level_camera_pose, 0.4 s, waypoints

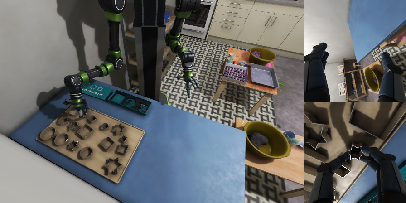R -438 781 538, 0 100 0, -13 0 99, 22, tips 0 -20 145, 12 23 147, -12 17 146. L 276 671 645, 17 32 -93, -6 95 31, 126, tips 0 75 145, 12 -74 147, -12 -74 147. Base. Camera 1612, 1 77 64, 100 -1 0
R391695385500600500487500599022t500500500i500500500m500500500 L569668411517532407494595531126t500500500i500500500m500500500 B500500500

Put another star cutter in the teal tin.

R392689385500600500485500599007t500506498i500493498m500497499
